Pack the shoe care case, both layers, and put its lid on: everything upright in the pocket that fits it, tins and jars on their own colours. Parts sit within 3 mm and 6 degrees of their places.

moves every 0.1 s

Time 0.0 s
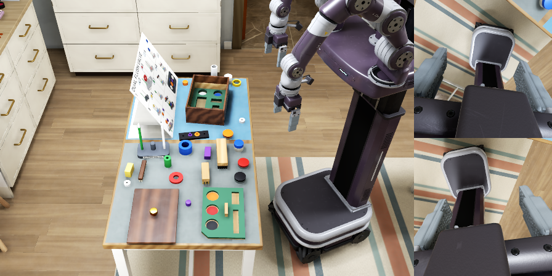C545 R566770638500600500462500592094e591649648 L565771545499600500462500592094e606658558

R501499500 L501499500
B503500502
B510501507
B519502514
B529503521
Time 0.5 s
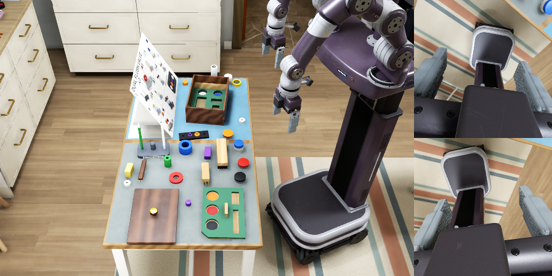C545 R562769634499600500459500591094e587649645 L564770541499600500459500591094e604658555

B538503527
B547504533
B554505539
B559507542
B562507545
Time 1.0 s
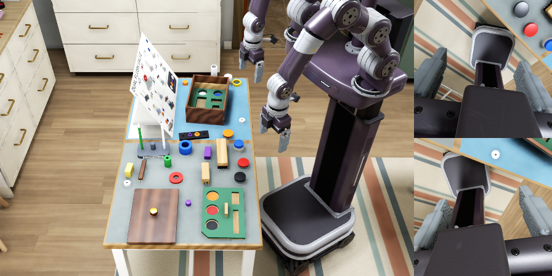C545 R536770608500600500448500585094e563649624 L551771516500600500448500585094e591658537

B564507546
B565508548
B565508547
B563507545
B559506542
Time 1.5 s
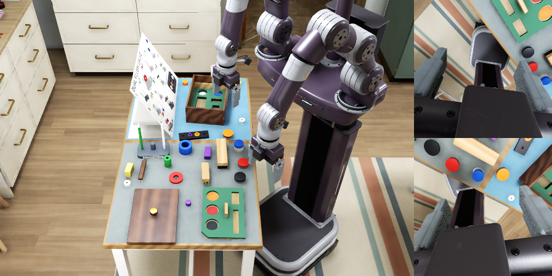C545 R512770571500600500434500575094e535649592 L541771483500600500434500575094e577658511

B553506539
B546505534
B538504528
B529502521
R502499503 B520502514
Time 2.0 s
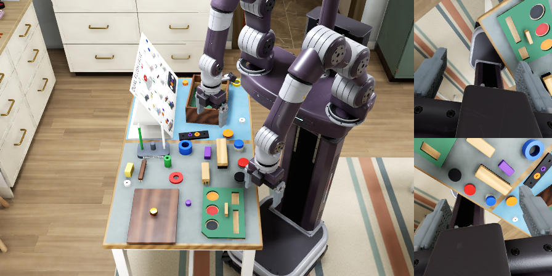C545 R500770546500600500427500568094e520648568 L539771462500600500427500568094e571658492

B510501507
hold
hold
L501499502
hold
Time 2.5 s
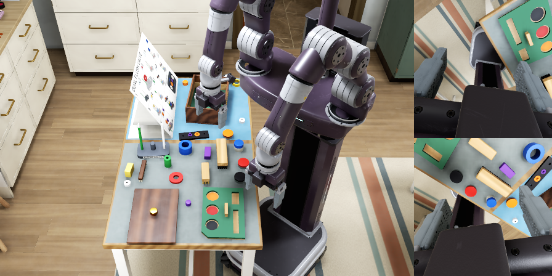C545 R500769545500600500426500568094e518648565 L539771461499600500426500567094e570658490

hold
hold
hold
hold
R501508501500496500460
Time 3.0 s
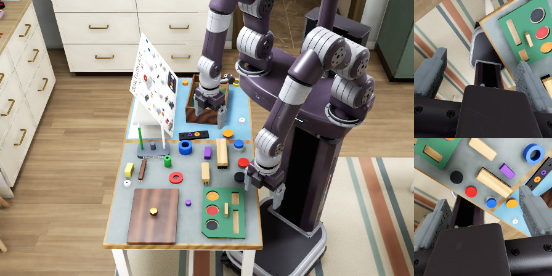C545 R499770545500600500426500567089e518649565 L539771461500600500426500567094e570658489

R499519500500491500460
R496532499500485500474
R495542498500481500500
R496548498500479500500
R497550499499478500500e476546477 Le500499500
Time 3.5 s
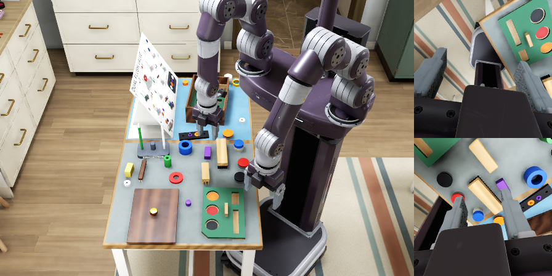C545 R497790543501600501409500542048e506662553 L538771461500600500426500567094e570658489

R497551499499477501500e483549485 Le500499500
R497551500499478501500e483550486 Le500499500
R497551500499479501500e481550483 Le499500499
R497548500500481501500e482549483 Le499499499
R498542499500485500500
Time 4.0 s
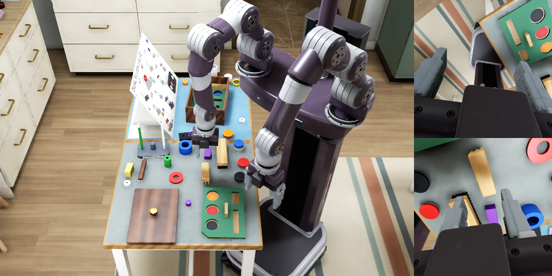C545 R495817543500600501400500506048e496688544 L538771461500600500426500567094e570658489

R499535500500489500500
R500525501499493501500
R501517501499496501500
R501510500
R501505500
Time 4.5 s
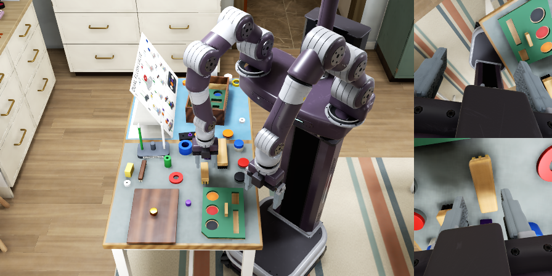C545 R495828543500600500400500497048e493701541 L539771461500600500426500567094e570658489

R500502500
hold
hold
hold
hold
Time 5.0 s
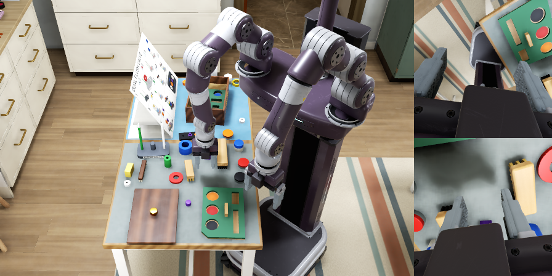C545 R494828542500600500400500497048e493702541 L538771461500600500426500567094e570658489

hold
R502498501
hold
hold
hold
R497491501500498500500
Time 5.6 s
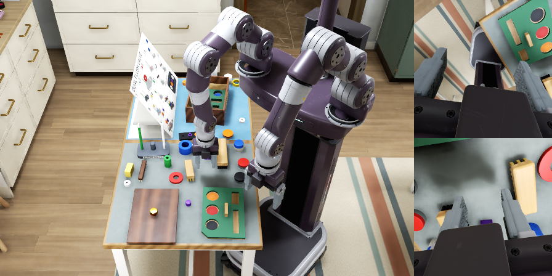C545 R495828543500600500400500497048e493701541 L538771461500600500426500567094e570658489

R492484502500497500500
R480484505500496500500
R470490507500494500500
R466499507500494500500
R471507506500494500500e480508511
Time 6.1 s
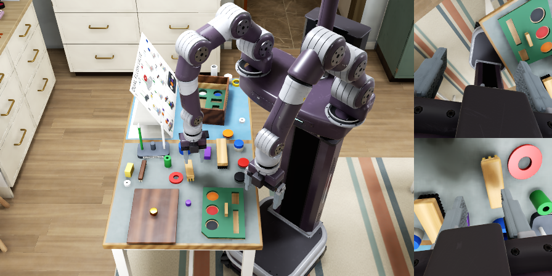C545 R482823545500600500401500488048e487696548 L538771461500600500426500567094e570658489

R482512504e484513503
R493512502500498501500
R500509500
R502505500
hold
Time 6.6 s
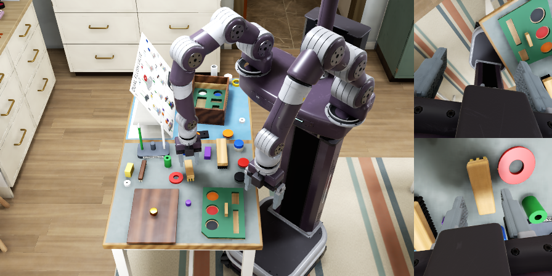C545 R478828546500600500401500485048e483702549 L539771461500600500426500567094e570658489

hold
hold
R501505500
R501512500
R501516500
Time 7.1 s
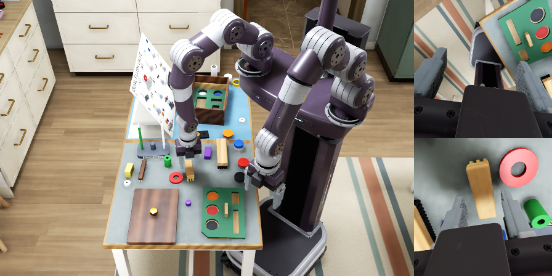C545 R478832546500600500401500485048e482704548 L538771461500600500426500567094e570658489

R500517500500501500500
R501514500
R501509500
R501505500
R501503501
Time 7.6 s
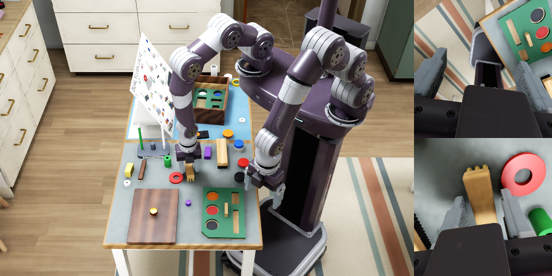C545 R478837546500600500401500486048e482711548 L538771461500600500426500567094e570658489

hold
hold
R501499500500500500474
hold
hold
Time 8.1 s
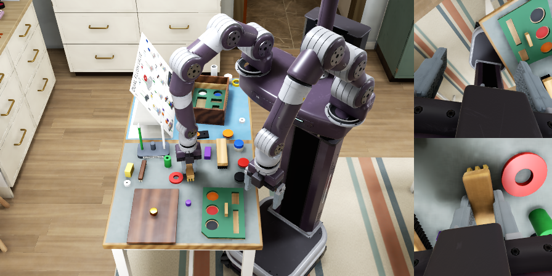C545 R478838546500600500401500486029e482711548 L538771461500600500426500567094e570658489

hold
R501497501
R501488501
R501477501500500500504
R501463503500501500500
R500452506500502500500e502453507 Le499502499
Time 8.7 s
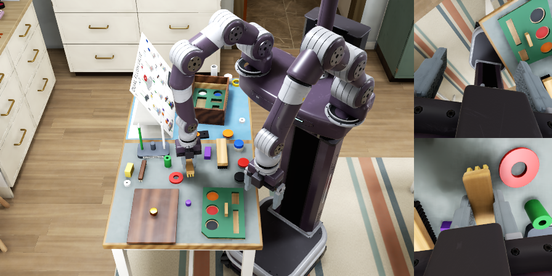C545 R478829546500600500401500486029e483703549 L538771461500600500426500567094e570658489

R499446512500502500500e500447511 Le500502499
R500445518500503499500e500447518 Le500502500
R500449527500503499500e501451525 Le500502500
R501455535501504499500e502456533 Le500502500
R502463544501504500500
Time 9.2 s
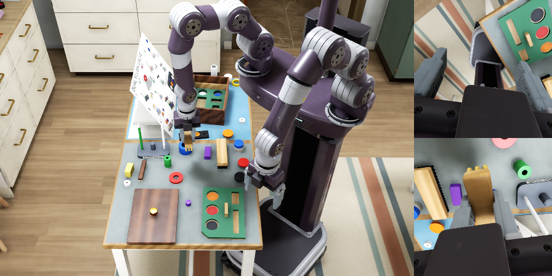C545 R478803557500600500400500491029e483676560 L538771461500600500426500567094e570658489

R504471550501504500500
R508480554500504500500
R511487556500505500500
R513494556501505500500
R515497556501505499500
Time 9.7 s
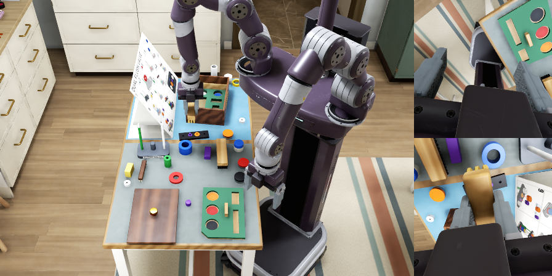C545 R482793585500600499400500499029e485667586 L538771461500600500426500567094e570658489

R518499556501504500500
R522499555501504500500
R525499554501505500500
R526499553501505500500
R528500551502505500500e525501549 Le500501500
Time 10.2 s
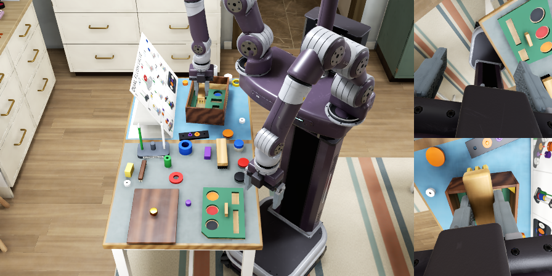C545 R493793614499600499400500507029e493667615 L538771461500600500426500567094e570658489

R529500548502504499500
R527502540501504499500
R522507531
R514520518501502500500
R507534508
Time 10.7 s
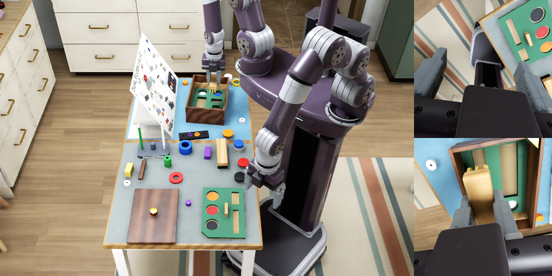C545 R504797632500600499401500512029e504671633 L539771461500600500426500567094e570658489

R502547502
R501553500
R501551499
R502543499
R502532499
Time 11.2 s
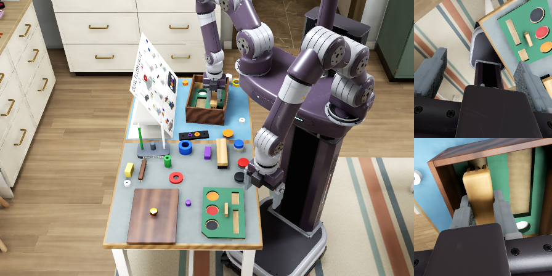C545 R504822633500600499401500513029e497697643 L538771461500600500426500567094e570658489

R502521499
R502512499
R501507500
hold
hold
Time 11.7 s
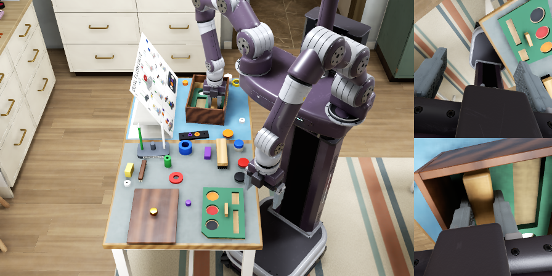C545 R505829633500600500401500513029e497704644 L538771461500600500426500567094e570658489

hold
hold
hold
R501499499
R501499498
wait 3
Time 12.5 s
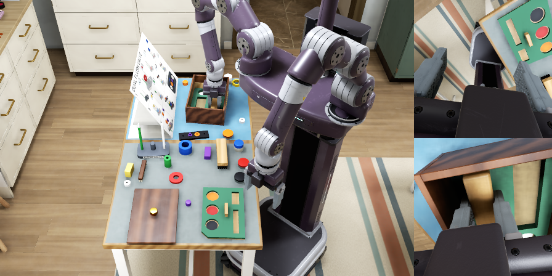C545 R505829633500600500401500513029e496704644 L538771461500600500426500567094e570658489

R501500500500500499500
R502502501499500498500
R502504501498500497500
R502504502498500496500
R502504502499500496500
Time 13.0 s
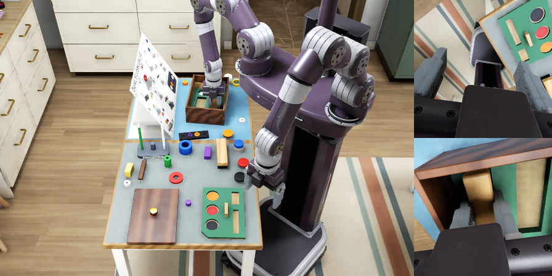C545 R505831633505600497401505513029e496705644 L538771461500600500426500567094e570658489

R502504501499501497500
R502504500
R501503500
R501502500
R499501502
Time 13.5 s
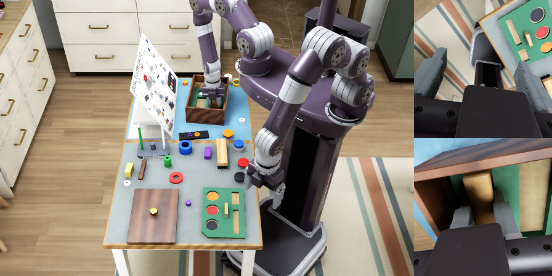C545 R505833634507600497401507513029e495708644 L538771461500600500426500567094e570658489

hold
R500501501500500501500
R501502500501500502500
R502503499502500503500
R502503498502500504500
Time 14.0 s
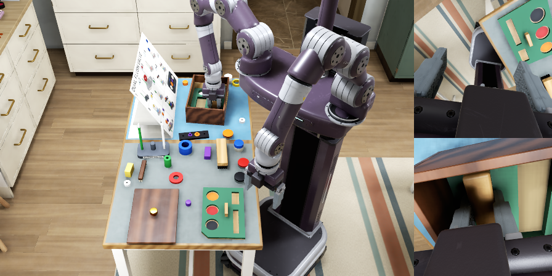C545 R505835634504600498401504513029e495709644 L538771461500600500426500567094e570658489

R502504499502500504500
R502504499501500503500
R502504499501500502500
R501502499
hold
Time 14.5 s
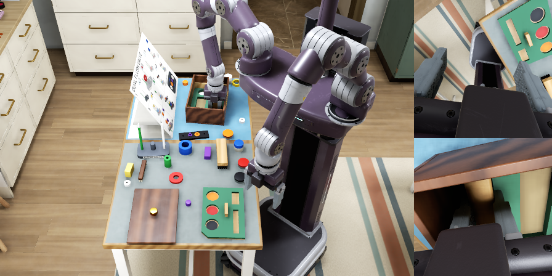C545 R505837634500600500401500513029e497712645 L538771461500600500426500567094e570658489

hold
R501500500500500500510
R501500500500500500506
hold
hold
R501494499
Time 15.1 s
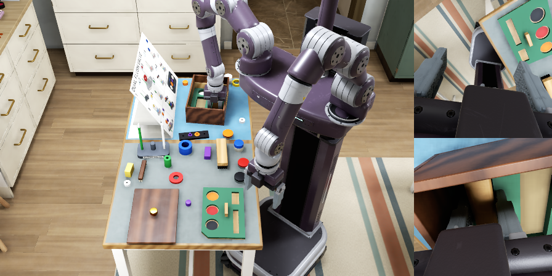C545 R505837634500600500401500513035e497712645 L538771461500600500426500567094e570658489

R501484499
R500471498
R499457497
R495453488
R488459474
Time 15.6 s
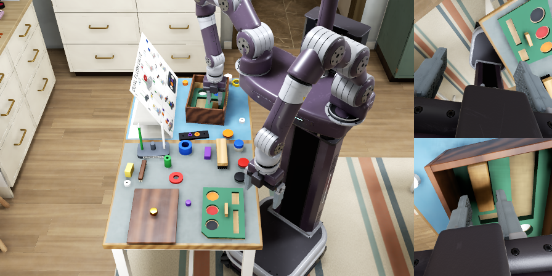C545 R504821632500600500401500513035e497695641 L538771461500600500426500567094e570658489

R481470461
R477484452 L500500499
R475494448499500500500
R475498447
R474499449
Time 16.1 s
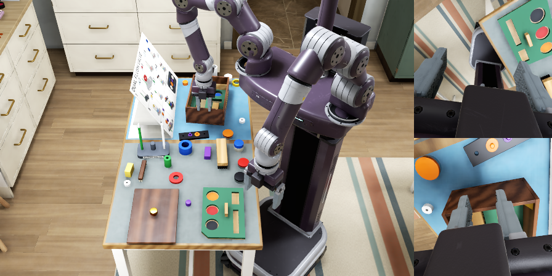C545 R492813608500600501401500514035e479688612 L538771461500600500426500567094e570658489

R472499450
R470499450499501500500
R469500450
R467500452
R464500454499500501500
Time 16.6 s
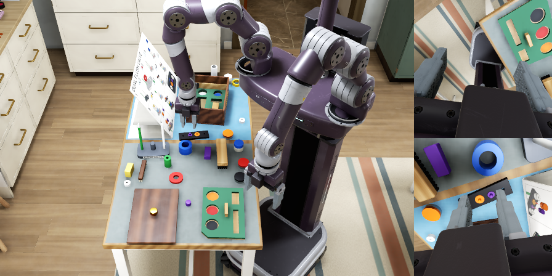C545 R476813582501600501401501515035e474686581 L538771461500600500426500567094e570658489

R462499457e496501464 Le500501500
R459500459e495505470
R456500461e496507474
R453500464
R451501467
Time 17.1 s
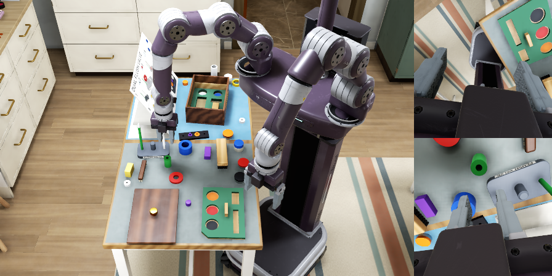C545 R454813561500600501401500515035e472689566 L538771461500600500426500567094e571659490

R450504471499501500500
R448507475499501501507
R447511479
R451516484
R460521490
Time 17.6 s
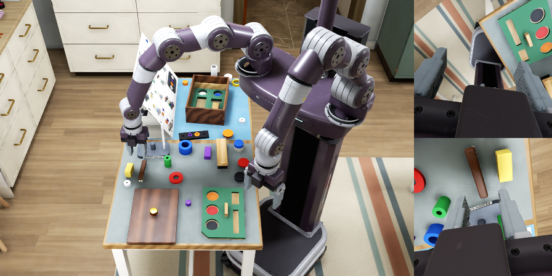C545 R427817548501600501401501516042e466705562 L538771461500600500426500567094e571659490

R471523494
R485521497
R495516499
R500510500
R501505500
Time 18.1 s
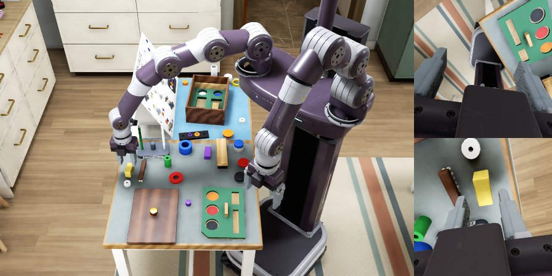C545 R419827547500600500401500516042e465720562 L538771461500600500426500567094e571659490

hold
hold
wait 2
R502499501
hold
hold
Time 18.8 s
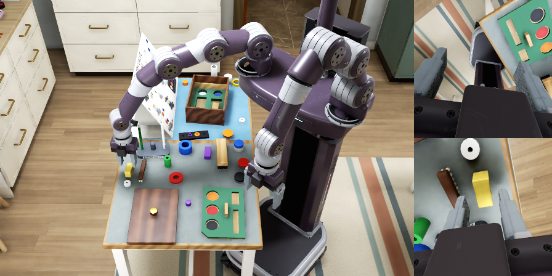C545 R419827547500600500401500516042e465720562 L538771461500600500426500567094e571659490

hold
R502505501
R502511501500501499500
R502515500
R501515500
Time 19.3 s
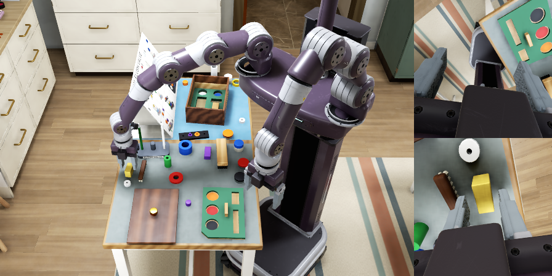C545 R419832547501600500401501517042e465725563 L538771461500600500426500567094e571659490

R501513500
R501509500
R501505500
R502503500
R501500500
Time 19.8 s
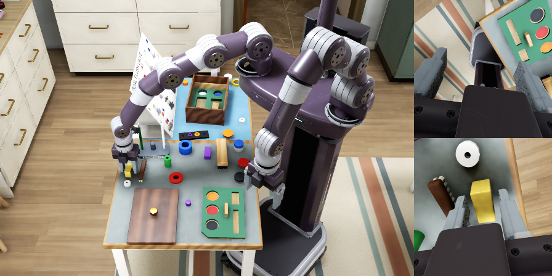C545 R419837547501600500401501516042e466731563 L538771461500600500426500567094e571659490

hold
R501498500500500501474
hold
hold
hold
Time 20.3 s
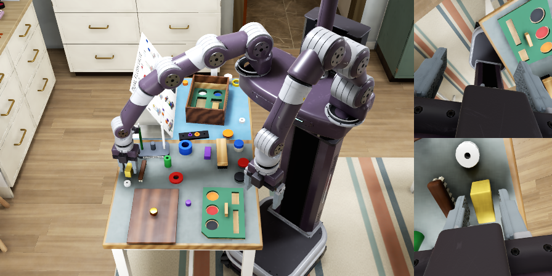C545 R419837547500600500401500516042e466731563 L538771461500600500426500567094e571659490

hold
hold
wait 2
R501497500
R501489500500500500504
R502478500
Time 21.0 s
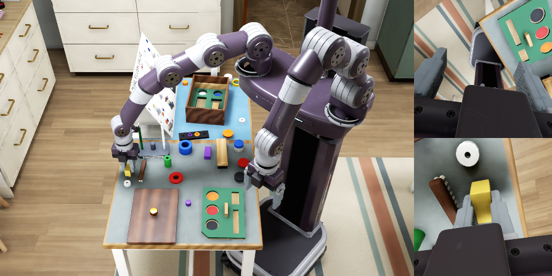C545 R419834547500600500401500516023e465729563 L538771461500600500426500567094e571659490

R502464501500502500500
R504453501500504500500
R512448504500507499500
R522450507500510499500
R535461513501512499500
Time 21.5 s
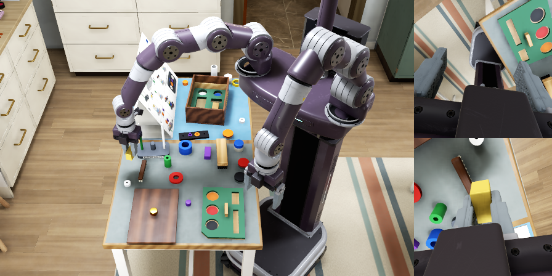C545 R425811549499600499404499528023e466703563 L538771461500600500426500567094e571659490

R545475517501513499500
R551487521500514499500
R553494524500515499500
R553498526500516499500
R552499528501516499500
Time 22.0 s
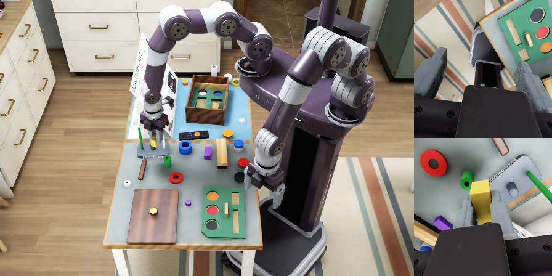C545 R450807560499600499415500552023e473686567 L538771461500600500426500567094e571659490

R550499531501516499500
R549498533500516499500e502490516 Le500502500
R547498535500516499500e497493520 Le500502500
R544499536500516499500e498496524
R542499539500517500500e499500531
